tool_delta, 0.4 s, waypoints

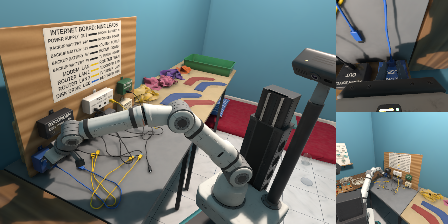R -392 639 688, -50 84 22, -40 0 -91, 25. Base. Camera 1457, 5 47 88, 100 -10 0

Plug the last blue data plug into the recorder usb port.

R525487441500500500500 B500500500
